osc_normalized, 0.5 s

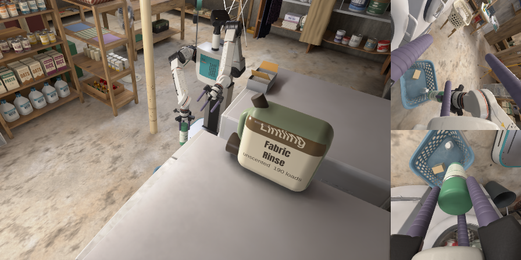R 663 151 868, 0 0 -100, -69 -72 0, 61. L 687 326 1153, 91 -2 -41, 35 -51 79, 116. Camera 1839 1032 2111, -63 -42 -65, -59 81 5

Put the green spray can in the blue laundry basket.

[-0.003, -0.005, -0.282, 0.000, 0.000, 0.000, 0.11, 0.001, 0.003, -0.284, 0.000, 0.000, 0.000, -1.00]
